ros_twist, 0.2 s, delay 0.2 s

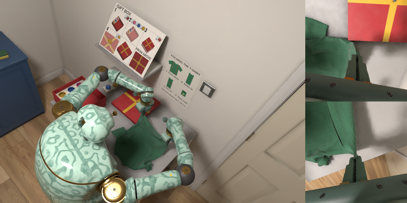R 550 -119 912, 2 1 -100, 100 1 2, 3. L 548 130 917, 1 0 -100, 100 0 1, 3. Base. Camera -83 -467 2097, 49 42 -77, 78 -60 16

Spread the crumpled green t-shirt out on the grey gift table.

right_twist: {linear: {x: 0.081, y: 0.003, z: -0.108}, angular: {x: 0.00, y: 0.19, z: 0.00}}
right_gripper: {position: 0.003}
left_twist: {linear: {x: 0.081, y: -0.003, z: -0.107}, angular: {x: 0.00, y: 0.19, z: 0.00}}
left_gripper: {position: 0.003}
cmd_vel: {linear: {x: 0.000, y: 0.000}, angular: {z: 0.00}}
